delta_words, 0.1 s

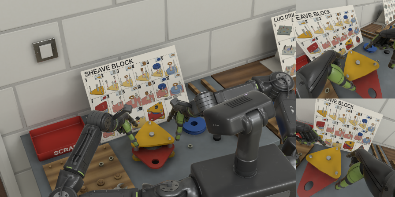R 45 1059 1229, -35 93 -9, -25 0 97, 68, tips 15 -10 124, 16 102 125, 6 44 74, -10 40 66, -22 39 60. L -97 1063 1208, 52 85 2, 5 0 -100, 69, tips 15 10 124, 15 -103 125, 7 -44 74, -10 -40 66, -22 -39 60. Base. Camera 1178, -3 60 80, 100 5 0

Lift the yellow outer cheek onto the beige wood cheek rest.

R left 14 down 2 near 6 tipnear 2 cw 3 tipleft 7 open 1t500500500i500502500m500500500l500500500 L right 0 close 1t500500501i500498500m500500500r500500500l500500500 B500500500
